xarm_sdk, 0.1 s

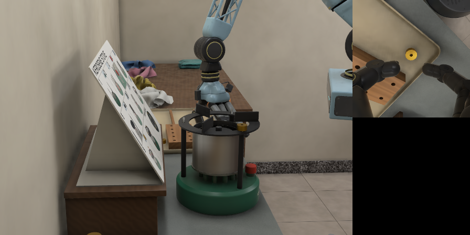R 536 76 856, -6 4 -100, -81 58 7, 35, tips 0 -30 158, 30 125 157, 0 28 160, -30 124 157. Base. Camera 241 1598 1369, 25 -92 -29, -96 -27 0
arm.set_servo_cartesian([536.1, 76.5, 856.3, 175.8, -0.1, -125.6])
arm.set_gripper_position(196)
arm.move_thumb(0.0, -30.4, 157.7)
arm.move_index(30.3, 124.6, 157.2)
arm.move_middle(0.0, 28.0, 160.4)
arm.move_ring(-30.3, 124.2, 157.3)
base.move(0.0, 0.0, 0.0)

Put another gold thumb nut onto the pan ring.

arm.set_servo_cartesian([536.5, 75.0, 852.8, 176.5, -0.1, -125.5])
arm.move_thumb(0.0, -30.7, 157.8)
arm.move_index(30.3, 123.8, 157.1)
arm.move_middle(0.0, 27.5, 160.3)
base.move(0.2, 0.0, 0.0)
